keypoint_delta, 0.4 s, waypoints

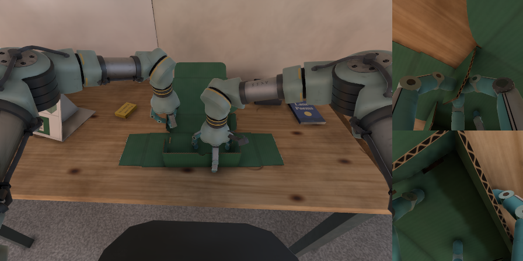R 58 511 403, 0 100 1, -87 0 -49, 111, tips 0 -63 146, 52 30 147, -59 34 145. L -101 466 512, 0 99 14, 51 -12 85, 2, tips 0 8 132, 11 -4 133, -6 -3 131. Base. Head 2 45. Camera 527, 0 70 71, 100 0 0

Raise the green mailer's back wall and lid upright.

R502517502488502481512497494t500503501i500500500m504497502 L500529437498486545503491554t500494495i489503493m506503495 B500500500 E500500
